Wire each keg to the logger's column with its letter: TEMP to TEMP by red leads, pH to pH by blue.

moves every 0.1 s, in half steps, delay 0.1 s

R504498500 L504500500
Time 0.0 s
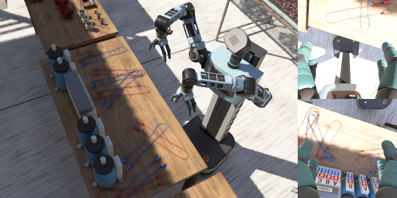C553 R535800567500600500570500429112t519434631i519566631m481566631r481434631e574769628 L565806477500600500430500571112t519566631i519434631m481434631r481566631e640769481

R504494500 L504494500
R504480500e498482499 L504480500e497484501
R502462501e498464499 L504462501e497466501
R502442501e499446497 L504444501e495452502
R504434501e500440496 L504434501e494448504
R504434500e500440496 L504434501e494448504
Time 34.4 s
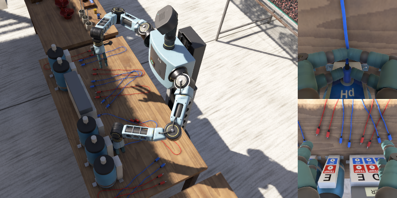C553 R440843591500600500545500411112t519434631i519566631m481566631r481434631e465807660 L477896454497600499545500411000t519505607i519494607m481488607r481511607e554828447

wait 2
Li500517484m500519484r500481484
Lt500494493i500511489m500513489r500487489
Lt500506499i500497498m500501497r500499497
Lt500515502i500486502m500492502r500509502
L498500499t500516503i500484503m500490502r500510502
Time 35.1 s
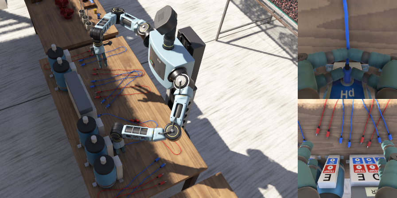C553 R440843591500600500545500411112t519434631i519566631m481566631r481434631e465807660 L477896454498600499545500411003t519510607i519491606m481487607r481513607e554828447

Lt500514503i500484503m500490503r500510503
Lt500505500i500493501m500494501r500506501
Lt500501500m500498500r500502500
Li500501500
Lt500499500m500501500r500499500
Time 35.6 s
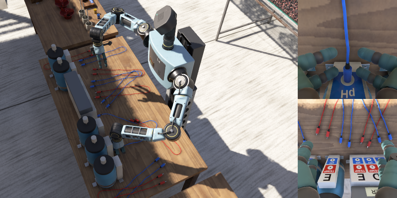C553 R440843591500600500545500411112t519434631i519566631m481566631r481434631e465807660 L477896454498600499545500411027t519522609i519478609m481478609r481522609e554828447

L504500501
L504498501
L506492502
L516468508500502500500
L530444518500506500500
L551440545500516500500
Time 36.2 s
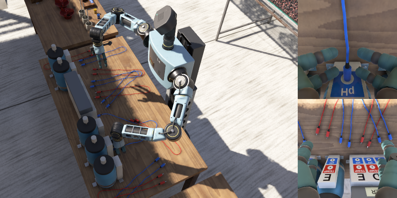C553 R439843590501600500545500411112t519434631i519566631m481566631r481434631e465807660 L479892455498600499544500410026t519521609i519479609m481479609r481521609e556827446

L568452573501528498500
L577474600501538498500
L576492619501544498500
L570504630501550496500
L566512635501552496500
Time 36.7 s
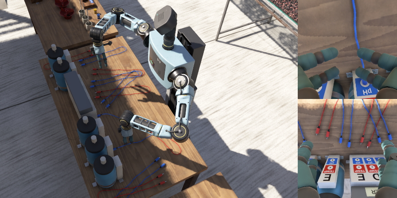C553 R440843591501600500545500411112t519434631i519566631m481566631r481434631e465807660 L493886473498600499521499402026t519521609i519479609m481479609r481521609e564824444

L564516636501552496500e486520509
L563518638501548496500
L560522634503542499500
L558526627503534499500
L549534607503524499500
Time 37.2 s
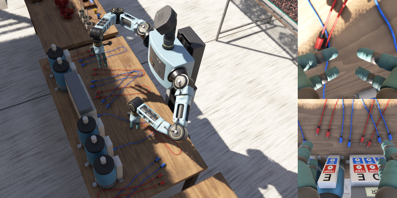C553 R439843591500600500545500411112t519434631i519566631m481566631r481434631e465807660 L505890500499600499490499401026t519521609i519479609m481479609r481521609e560830447

L538536581
L524528550
L512516524
hold
hold
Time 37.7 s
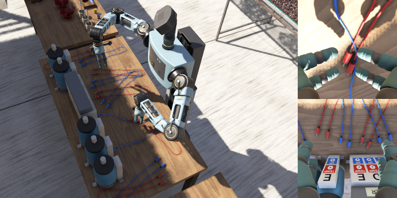C553 R439843591500600500545500411112t519434631i519566631m481566631r481434631e465807660 L510895510500600500484500401026t519521609i519479609m481479609r481521609e557836451

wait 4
L503500499
hold
hold
L502500494500520500500
L502500490500540500500
L501500485500556500500
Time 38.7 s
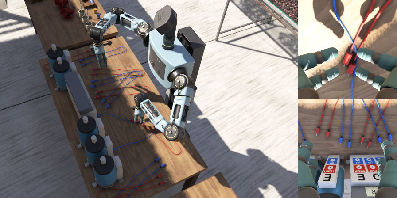C553 R439843591500600500545500411112t519434631i519566631m481566631r481434631e465807660 L510896510500600500476500403026t519521609i519479609m481479609r481521609e558835450

L501500485500560500500
L502498490500544500500
hold
hold
hold
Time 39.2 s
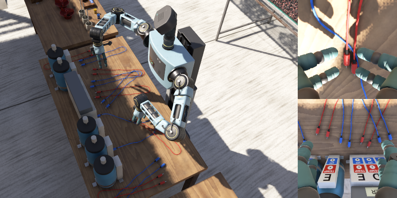C553 R439843591500600500545500411112t519434631i519566631m481566631r481434631e465807660 L510895508500600500450500413026t519521609i519479609m481479609r481521609e558833449

hold
L474506522t500499500
L449514545t500496498i500506497m500506497r500494497
L430524561t500498500i500502500m500503500r500497500e413536548
L429532563t500495497i500508496m500508496r500492496
L441538554499500502500t500500501i500500501m500500501r500500501
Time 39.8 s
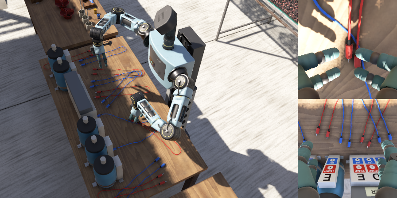C553 R439843591500600500545500411112t519434631i519566631m481566631r481434631e465807660 L502898514501600500450500413020t519519608i519482608m481482608r481518608e547838455

L454542542i500499501
L473538526m500497502r500503502
L488530515
hold
L499508497
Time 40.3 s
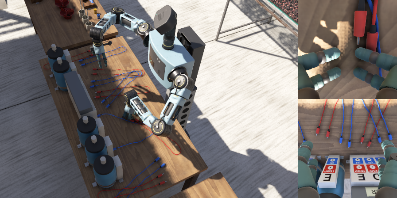C553 R439843591500600500545500411112t519434631i519566631m481566631r481434631e465807660 L494905521500600500450500413020t519518609i519482609m481482609r481518609e541842461

L492504482
L486504469
L486504469t500502502
L496504477t500503502
L518504481t500503502
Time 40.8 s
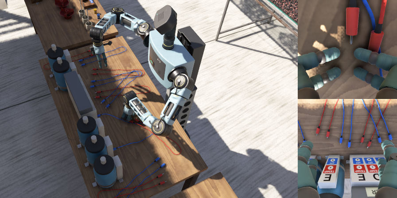C553 R439843591501600500545500411112t519434631i519566631m481566631r481434631e465807660 L492906518500600499450499413019t519517608i519482609m481482609r481518609e541841460

L540504479t500503502
L556504472t500502502
L562504466t500502502
L563502464
L563502464t500501502
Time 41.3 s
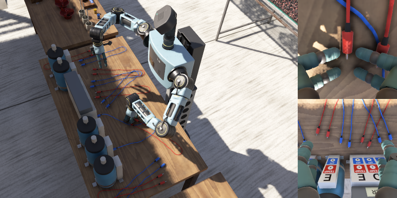C553 R439843591501600500545500411112t519434631i519566631m481566631r481434631e465807660 L499906514499600499450499413021t519519609i519482609m481482609r481518609e549839455

L562502466i500499501
L560504467
L545506477
L529508485
hold
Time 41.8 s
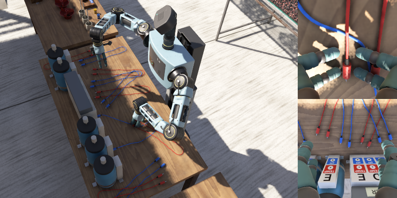C553 R439843591501600500545500411112t519434631i519566631m481566631r481434631e465807660 L509906508499600499450499413021t519519609i519481609m481482609r481518609e558836451

hold
L510508495
hold
hold
Lt500495500i500505500m500505500r500495500
hold
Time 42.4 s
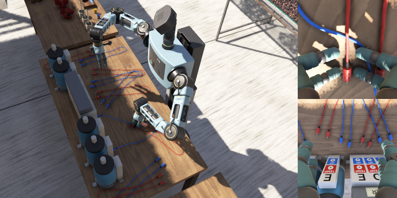C553 R439843591501600500545500411112t519434631i519566631m481566631r481434631e465807660 L509906508500600499450499414021t519519609i519482609m481482609r481518609e558836451

Lt500495500
Lt500501500i500505500m500504500r500495500
Li500505500m500500501r500498500
Lr500501500
Li500504501
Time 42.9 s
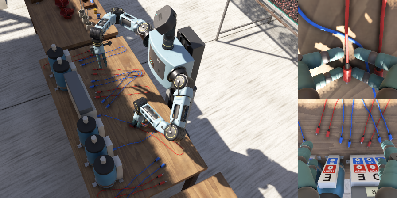C553 R439843591501600500545500411112t519434631i519566631m481566631r481434631e465807660 L509906508499600499450499414012t519517608i519489609m481487609r481513609e558836450

Li500504501
Li500504501
Li500505501
Li500505501
Li500505501
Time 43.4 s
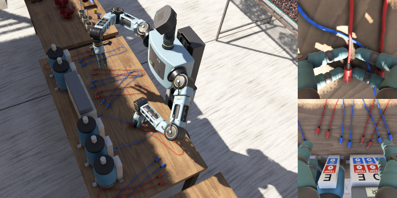C553 R439843591501600500545500411112t519434631i519566631m481566631r481434631e465807660 L509906508500600499450499414007t519518608i519495609m481487608r481515609e558836451

Li500500499m500501500
Lt500494497i500507494m500509495r500491495
Lt500489492i500513486m500516487r500483487
Lt500485489i500517481m500520482r500479482
L505492487500496500500i500516483m500519483
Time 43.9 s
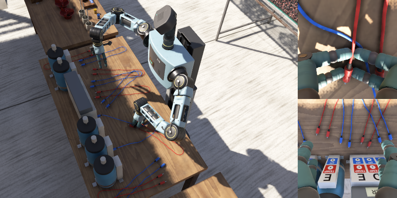C553 R439843591501600500545500411112t519434631i519566631m481566631r481434631e465807660 L510906508500600499450499414000t519515607i519499607m481489607r481513607e559836450

L494466470500492500500t500489492i500515485
L482444442500476500500m500520483r500480483
L469428418502454501500i500515485
L463428396501432503500t500489492e533442470
L456430385500416504500
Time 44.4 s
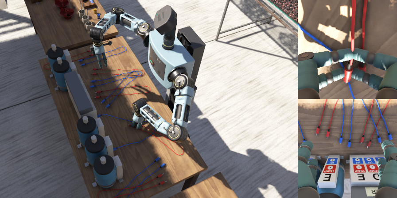C553 R439843591500600500545500411112t519434631i519566631m481566631r481434631e465807660 L507898498500600500464500407000t519512606i519501606m481490607r481512607e563829446

L452436379500408504500
L448442377500406504500
L447448377499410504500r500479482
L446454379499418504500
L446462389499438502500i500515485
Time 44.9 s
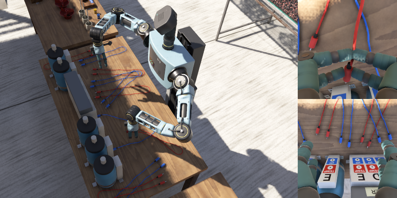C553 R440843590500600500545500411112t519434631i519566631m481566631r481434631e465807660 L496886474497600499525500403000t519512606i519501606m481490608r481512608e567821443

L449476410499462502500
L460486437
L477496465
hold
hold
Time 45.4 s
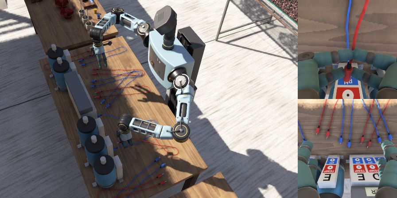C553 R439843590500600500545500411112t519434631i519566631m481566631r481434631e465807660 L487882459497600499546500411000t519512606i519502606m481490608r481512608e564821443

hold
hold
L486498492497492501500
L469496486497484503500
L461494485497480503500
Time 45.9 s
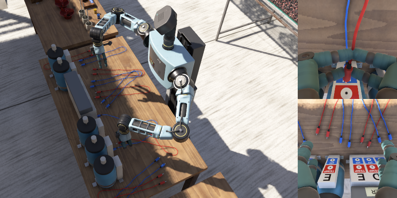C553 R440843590500600500545500411112t519434631i519566631m481566631r481434631e465807660 L485882458496600498549500413000t519512606i519502606m481490608r481512608e562821443

L464496488499482504500
L472498489
L478500490
L482500491499498502500
L486498492
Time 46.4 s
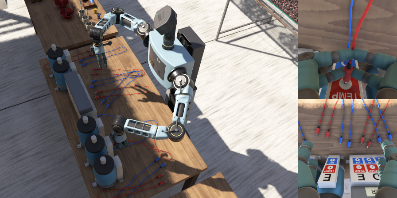C553 R440843590500600500545500411112t519434631i519566631m481566631r481434631e465807660 L479882455495600497556500417000t519512606i519502605m481490608r481512608e557823444

hold
hold
hold
hold
hold
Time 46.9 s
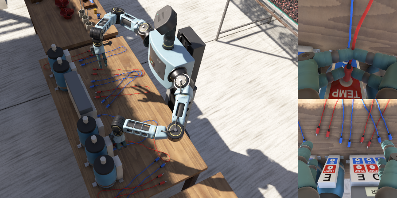C553 R440843591500600500545500411112t519434631i519566631m481566631r481434631e465807660 L478882455495600496556500417000t519512606i519502605m481489608r481512608e556823445

L486500492
L475500486
L473500486
L479498488
L495500496
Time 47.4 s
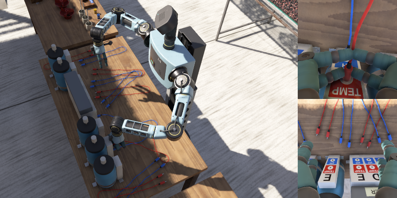C553 R440843591500600500545500411112t519434631i519566631m481566631r481434631e465807660 L476882454495600496556500417000t519512606i519502605m481490608r481512608e554823445

L506498502
L507498503
Lm500520481
hold
hold
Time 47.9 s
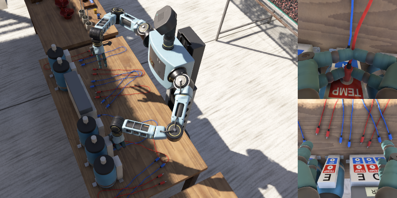C553 R439843590501600500545500411112t519434631i519566631m481566631r481434631e465807660 L477882454494600496556500417000t519512606i519502605m481490608r481512608e555823445

hold
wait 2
L493498495i500515485
L484498492
L482498491
L483498489
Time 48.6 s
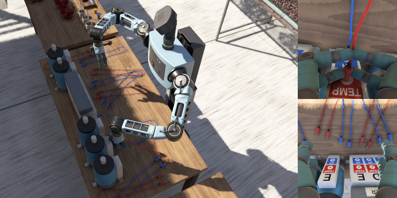C553 R440843591500600500545500411112t519434631i519566631m481566631r481434631e465807660 L476882454495600497556500417000t519512606i519502605m481490608r481512608e554823445

hold
L486500491
L493498495
L503498499
L502498501
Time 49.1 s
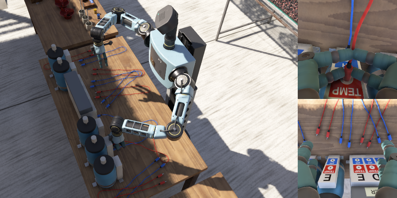C553 R440843591500600500545500411112t519434631i519566631m481566631r481434631e465807660 L476882454494600496556500417000t519512606i519502605m481490608r481512608e555823445

L502498501
hold
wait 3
Lt500491493i500512488m500518484r500481484
L498498499t500497498i500499497m500508493r500490493
Lt500506502i500483502m500495499r500503499
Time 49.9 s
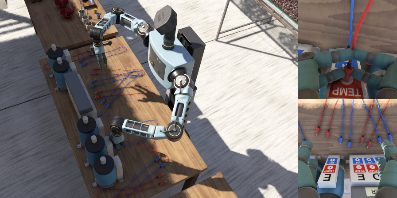C553 R440843590500600500545500411112t519434631i519566631m481566631r481434631e465807660 L476882454495600496556500417000t519512606i519502606m481490608r481512608e555823445

Lt500509503i500478504m500490501r500508501
Lt500510503i500478503m500489501r500509501
L500500500t500506502i500487502r500508501
Lt500502501i500495501m500496501r500504501
Lm500499500r500501500
